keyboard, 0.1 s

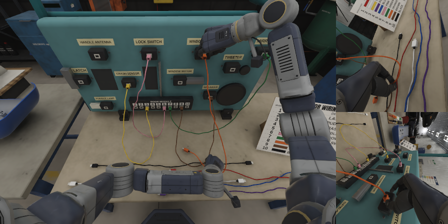R 151 247 525, -1 70 71, -100 3 -5, 11, tips 15 28 124, 15 66 126, 6 43 74, -10 40 66, -21 39 59. L 196 670 225, -17 97 17, -71 0 -70, 0, tips 15 -41 124, 17 -50 125, 7 -45 63, -10 -43 56, -22 -42 51. Base. Head 0 48. Camera 710, 0 75 67, 100 0 0

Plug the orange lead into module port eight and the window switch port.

L> d1 f2 s2
